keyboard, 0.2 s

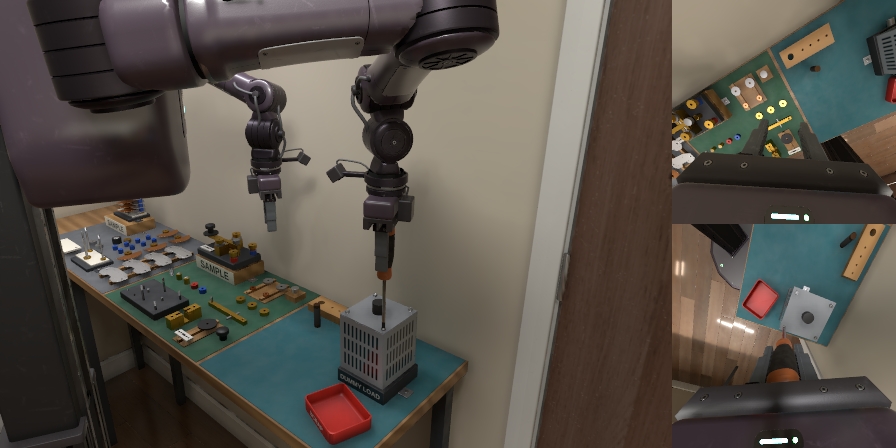R 77 353 756, 0 100 0, 31 0 95, 29. L -158 401 1070, 0 100 0, 24 0 -97, 44. Base. Camera 647, 0 36 93, 100 1 0

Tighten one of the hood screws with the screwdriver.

R> w2 e23 x29
